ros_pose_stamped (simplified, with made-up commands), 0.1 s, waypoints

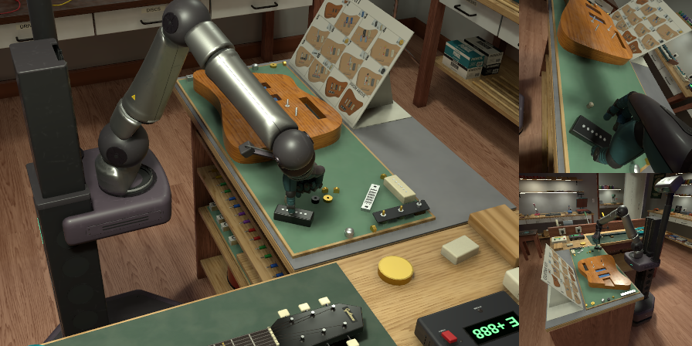R 367 -286 926, 0 0 -100, 65 76 0, 30, tips 15 16 124, 15 78 125, 7 43 74, -10 40 66, -22 39 59. Base. Camera -184 -1321 1831, 33 74 -58, 92 -39 2
pose: {position: {x: 0.3671, y: -0.2862, z: 0.9258}, orientation: {x: 0.344, y: 0.939, z: -0.002, w: 0.001}}
gripper: {position: 0.0298}
thumb: {thumb_x: 0.0145, thumb_y: 0.0158, thumb_z: 0.1244}
index: {index_x: 0.0152, index_y: 0.0778, index_z: 0.1254}
middle: {middle_x: 0.0066, middle_y: 0.0433, middle_z: 0.0737}
ring: {ring_x: -0.0102, ring_y: 0.0400, ring_z: 0.0657}
little: {little_x: -0.0217, little_y: 0.0390, little_z: 0.0592}
base: {forward: 0.0000, left: 0.0000, turn_left: 0.000}

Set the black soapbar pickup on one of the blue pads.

pose: {position: {x: 0.3673, y: -0.2852, z: 0.9099}, orientation: {x: 0.344, y: 0.939, z: -0.003, w: -0.002}}
gripper: {position: 0.0303}
thumb: {thumb_x: 0.0148, thumb_y: 0.0150, thumb_z: 0.1244}
index: {index_x: 0.0149, index_y: 0.0777, index_z: 0.1253}
middle: {middle_x: 0.0066, middle_y: 0.0433, middle_z: 0.0735}
ring: {ring_x: -0.0102, ring_y: 0.0398, ring_z: 0.0652}
little: {little_x: -0.0214, little_y: 0.0390, little_z: 0.0593}
base: {forward: -0.0004, left: -0.0003, turn_left: 0.000}
